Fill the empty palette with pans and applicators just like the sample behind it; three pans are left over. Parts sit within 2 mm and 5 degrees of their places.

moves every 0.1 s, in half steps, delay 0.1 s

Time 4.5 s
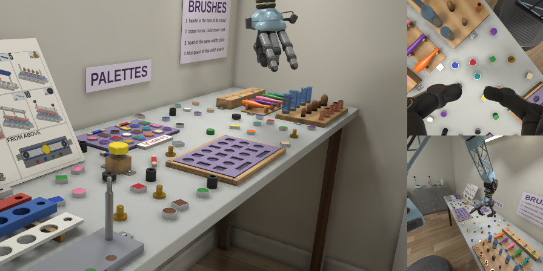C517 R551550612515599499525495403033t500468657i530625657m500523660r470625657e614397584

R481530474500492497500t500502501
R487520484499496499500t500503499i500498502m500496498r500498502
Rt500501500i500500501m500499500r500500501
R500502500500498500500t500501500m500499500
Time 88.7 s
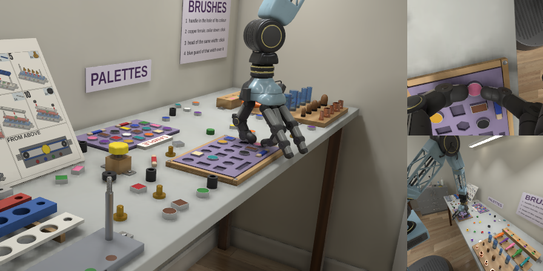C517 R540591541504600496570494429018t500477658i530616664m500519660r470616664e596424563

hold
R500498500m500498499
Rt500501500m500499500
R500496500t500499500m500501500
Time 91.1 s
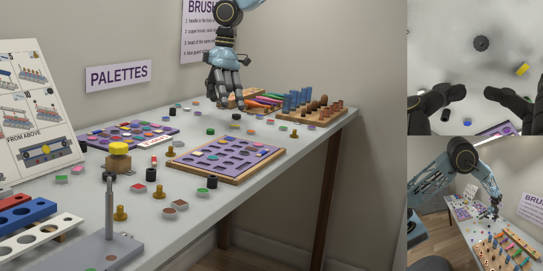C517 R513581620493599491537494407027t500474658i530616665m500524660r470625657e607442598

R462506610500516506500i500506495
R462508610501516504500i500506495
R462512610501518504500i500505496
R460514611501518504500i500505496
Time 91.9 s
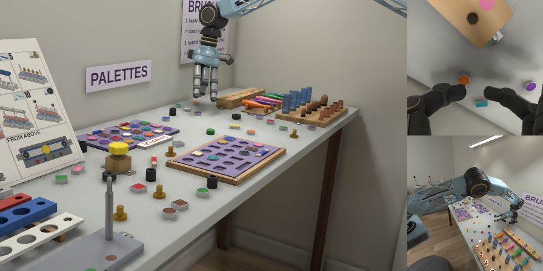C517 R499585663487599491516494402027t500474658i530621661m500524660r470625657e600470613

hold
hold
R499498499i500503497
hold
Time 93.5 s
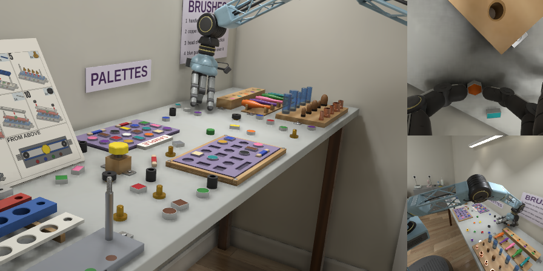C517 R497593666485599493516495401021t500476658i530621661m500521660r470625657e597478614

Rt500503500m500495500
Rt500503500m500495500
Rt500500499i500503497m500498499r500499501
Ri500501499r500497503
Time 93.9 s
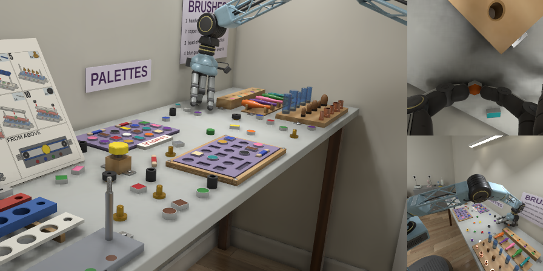C517 R497593666485599493516495401016t500479659i530621660m500518661r470625657e597478614

Rr500496503
Rt500500499i500500499r500496503
hold
Rt500501499i500501499m500498499r500496503
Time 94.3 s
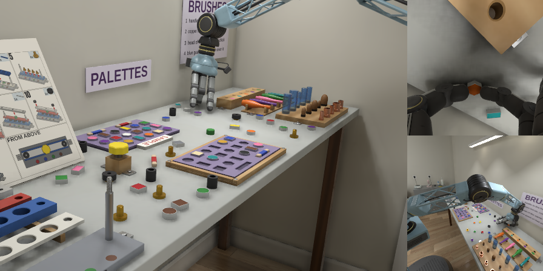C517 R497593666485599493516495401017t500478658i530617663m500518660r470620661e597478614

Rt500502500r500496503
hold
R500498500
R500496500t500501500r500499501
R500492500
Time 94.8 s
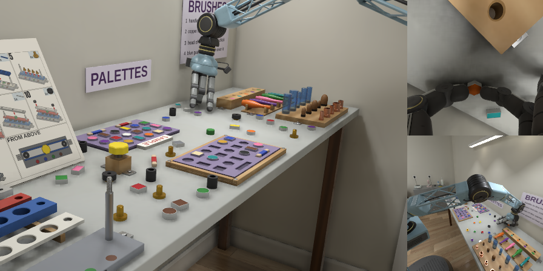C517 R497593666485599493516495401017t500478658i530615665m500518660r470616664e597478614

R501486499
R502482484
R502478459500502500500
R505478428
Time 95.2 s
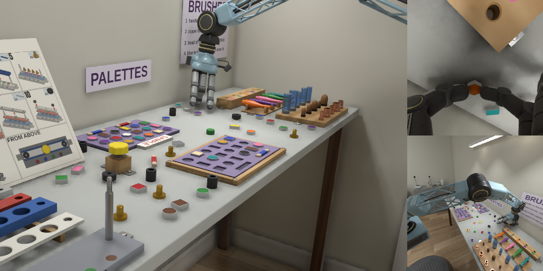C517 R498591665485599492516495401017t500478658i530616665m500518660r470616664e598476614

R507478404500504500500
R509480388
R509480383500504500500
R509484383499504499500
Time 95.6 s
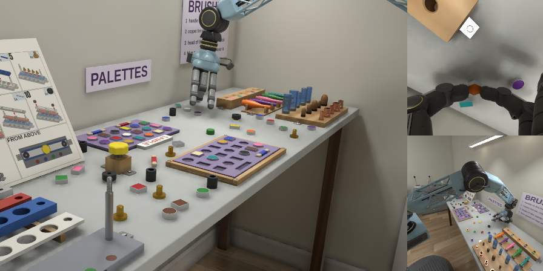C517 R498587648485599493514495401017t500478658i530616665m500518660r470616664e600462608

R509486383
R507490384499502499500
R507490384499504499500
R507490384
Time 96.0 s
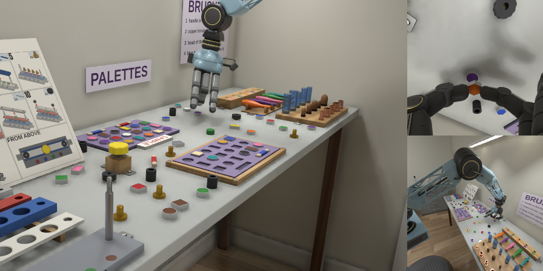C517 R500584624485599494511495401017t500478658i530616665m500518660r470616664e600449598

R510494384497504500500
R510494384
R509496383500504500500
R507496384
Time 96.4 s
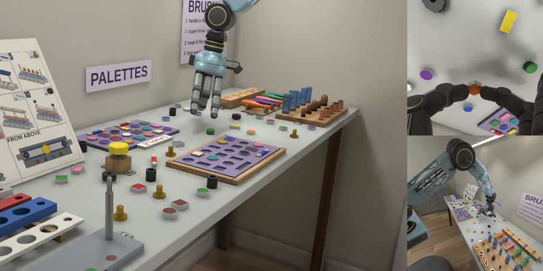C517 R501583601484599493508495400017t500478658i530616665m500518660r470616664e598439588

R509498383499502499500
R509498386499504499500
R507500384
R507502381500504500500
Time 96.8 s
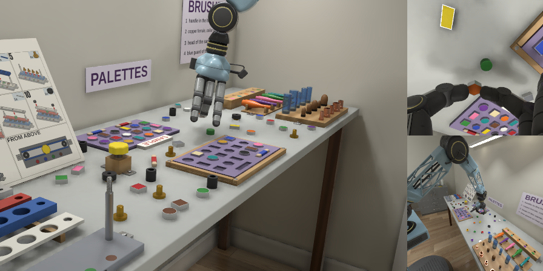C517 R503582578484599494506495400017t500478658i530616665m500518660r470616664e595432575

R507502384
R509504386499502499500
R509506386499504499500
R510508384
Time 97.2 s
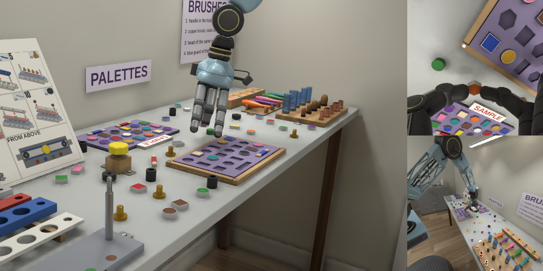C517 R504583554484599494504495400017t500478658i530616665m500518660r470616664e591427561

R507510384500504500500
R507512395
R504512415
R504510446
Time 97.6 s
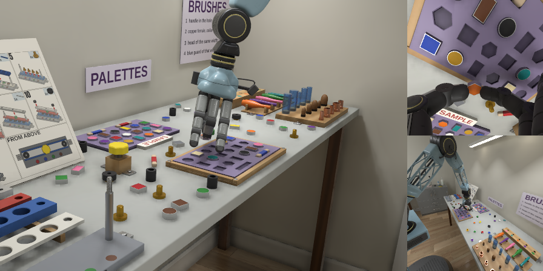C517 R505585531484599495501495400017t500478658i530616665m500518660r470616664e586425547

R502506476499502501500
hold
hold
hold
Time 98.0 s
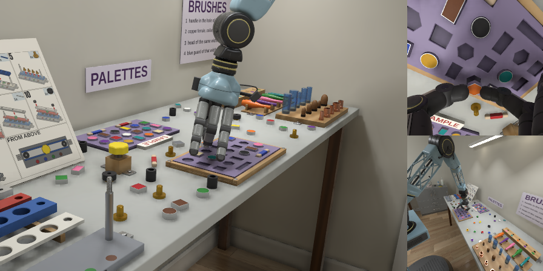C517 R506586524483598494500494400017t500478658i530616665m500518660r470616664e585425542

hold
R500510500
R501520499
R501522499
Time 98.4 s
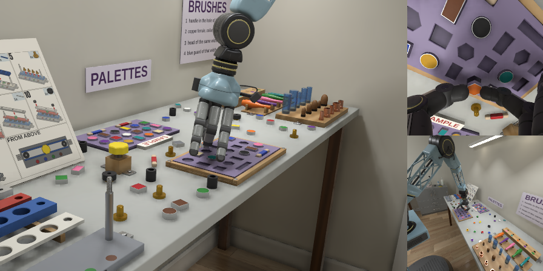C517 R506588524483598494500494400017t500478658i530616665m500518660r470616664e584426542

R501516501
R500508500
hold
hold
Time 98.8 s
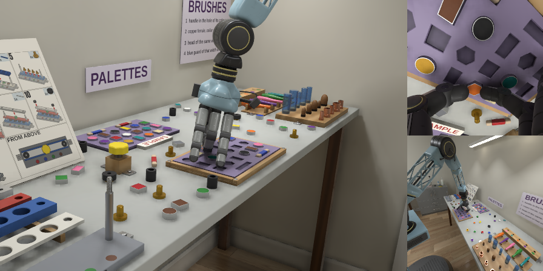C517 R506590524483598494500494400017t500478658i530616665m500518660r470616664e582428542

hold
Ri500502498m500499500
R500498500t500500499i500501500m500500501
R500496500t500499500m500501500
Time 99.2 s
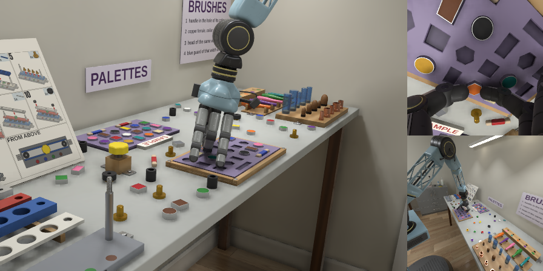C517 R506590524483598494500494400017t500478658i530614666m500518660r470616664e582428542

R500494500i500501499
R500488500t500498500i500503498m500503499r500502498
R496482501t500499500i500506496m500502500r500505496
R477474505500500497500t500496500i500506495m500505500r500507495
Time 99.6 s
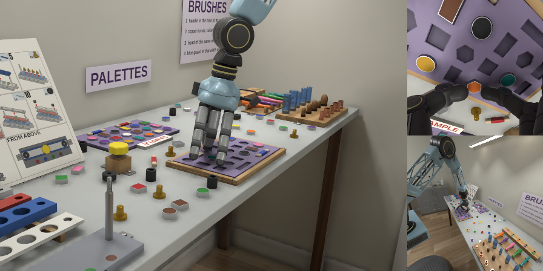C517 R505589524483598494500494400020t500477658i530617663m500520660r470616663e583427542

R452468508500502497500t500496500i500505495m500505500r500506495
R422462506501504496500i500504496r500504497
R405456497500506494500i500505496
R397456486500506494500
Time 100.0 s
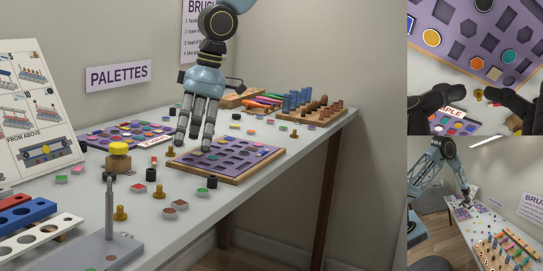C517 R495582525486599495498495400028t500473658i530619662m500524660r470624658e582428543

R396460479500506494500
R397466466500504494500
R397472458499504496500
R399478451500506497500
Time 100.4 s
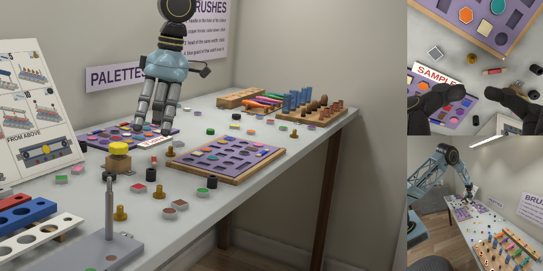C517 R474574520490599495494494400029t500473658i530625657m500525660r470624657e574436541

R402484445500506497500
R405492436500504497500
R409504435499504496500
R416516428499506496500
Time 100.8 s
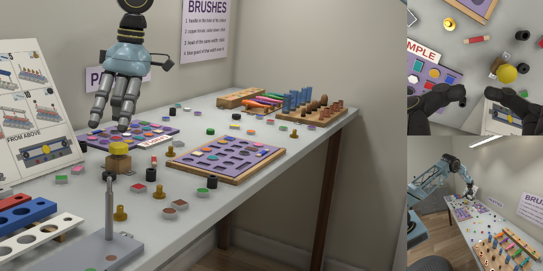C517 R454571509493600495491494401029t500473658i530625657m500525660r470624657e562449534

R425530423501506496500
R437544419500506497500
R450556420500504497500
R470558435500504497500
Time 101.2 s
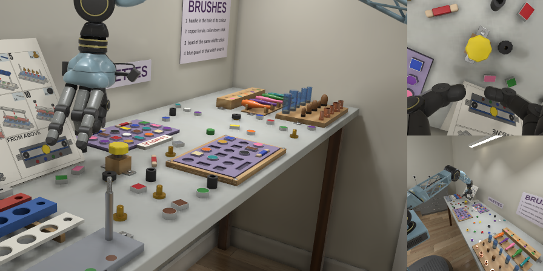C517 R440578493497600495486494401029t500473658i530625657m500525660r470624657e550468522

R484550452
R495528474499502501500
hold
hold
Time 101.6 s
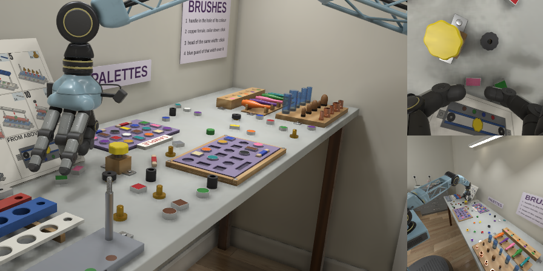C517 R437586484499600495484494401029t500473658i530625657m500525660r470624657e545482514

R500498503500500500500
hold
hold
hold
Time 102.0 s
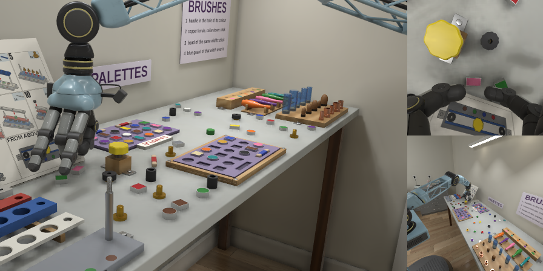C517 R437586485499600494484494401029t500473658i530625657m500525660r470624657e545482514

R500516500
R500534500
R500540500
R500528500
hold
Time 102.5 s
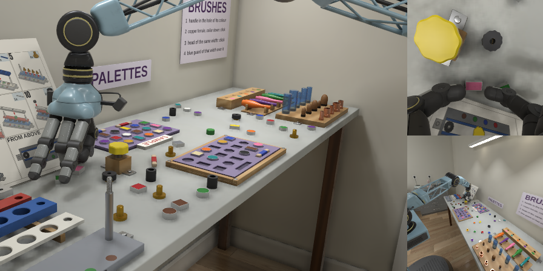C517 R437591485499600494484494401029t500473658i530625657m500525660r470624657e544485514

R501504501
hold
Rt500505500m500497500
R500500500t500506500m500495500
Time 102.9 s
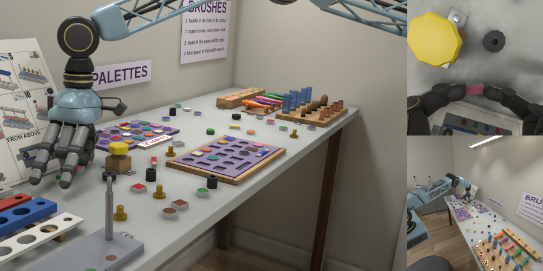C517 R437593485499600494484494401029t500473658i530625657m500525660r470624657e544485514

hold
Rt500504500m500495500
Rt500499499i500498502m500498499r500499501
Ri500496503r500497502
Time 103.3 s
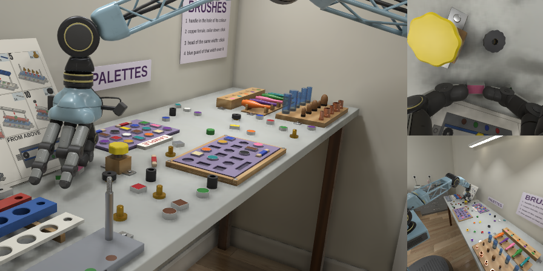C517 R437593485498600494484494401022t500477659i530625657m500522661r470624657e544485514

Ri500496503m500498498r500497503
Ri500496503r500497503
Rt500502500i500495504r500495504
Rt500502500r500498502
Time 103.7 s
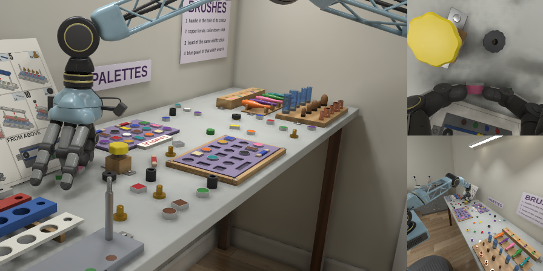C517 R437593485499600494484494401023t500475658i530620661m500521660r470621660e544485514

Rm500498500
hold
R500496500
R500494500
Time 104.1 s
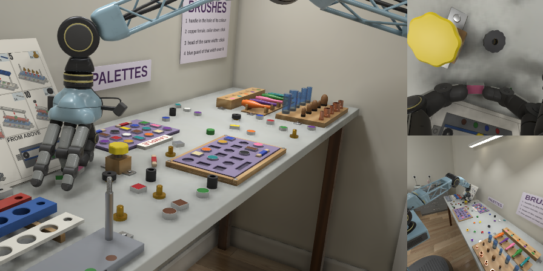C517 R437593485498600494484494401022t500476658i530616664m500522660r470618663e544485514

R500488500
R501482501500498500500
R507462510500492500500
R512442521500482500500
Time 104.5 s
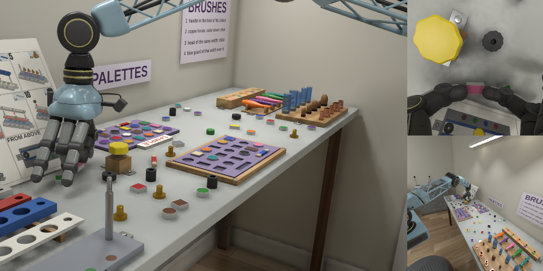C517 R437590485498600495485494401022t500476658i530616664m500522660r470619662e544484514

R524418533500472500500
R535406536500466500500
R548400537500464500500
R557402536499462499500
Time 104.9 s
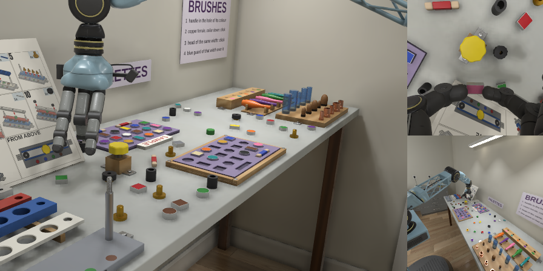C517 R442574491499600495505495400022t500476658i530616664m500522660r470619662e549471520

R570412532499462499500
R582422529500462497500
R597438523501464499500
R606456517500464497500
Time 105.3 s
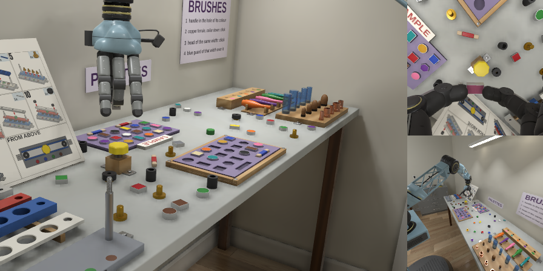C517 R457557497500600495531495405022t500476658i530616664m500522660r470619662e560451529

R613482513500462497500
R613504510500462497500
R610530504500462497500
R605550501500464497500
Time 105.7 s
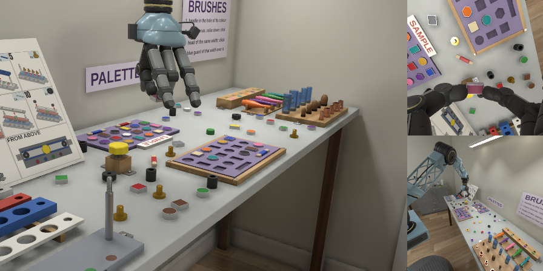C517 R479555500502600495554495416022t500476658i530616664m500522660r470619662e574434535

R593570501500464497500
R581582503499464499500
R566594502499462499500
R554600504499464499500
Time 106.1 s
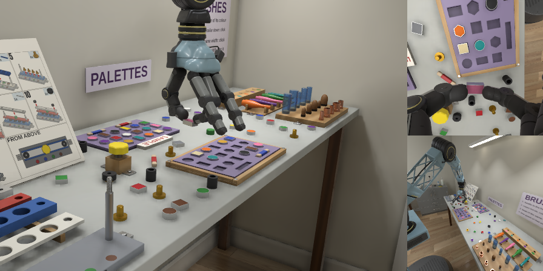C517 R497569500503600496574495433022t500476658i530616664m500522660r470619662e579430540

R538588502500470500500
R525568503500478500500
R513536502500488500500
R506514500
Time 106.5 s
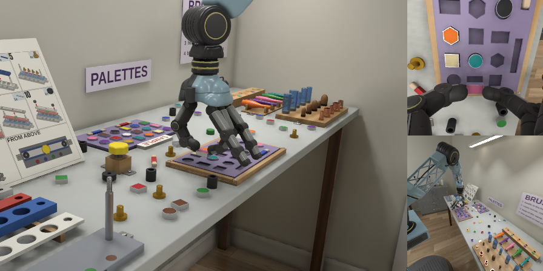C517 R504586500504600497586495449022t500476658i530616664m500522660r470619662e575435542

hold
R500498500500500500500
hold
R500506500
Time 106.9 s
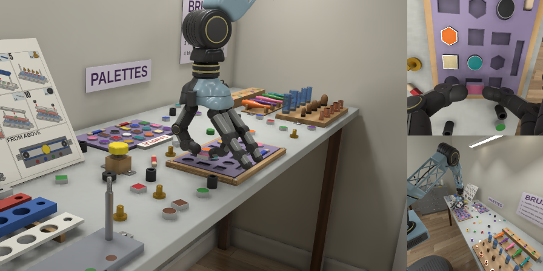C517 R504586500504600497586495449022t500476658i530616664m500522660r470619662e574436542

R500516500
R500522500
R500520500
R501512501
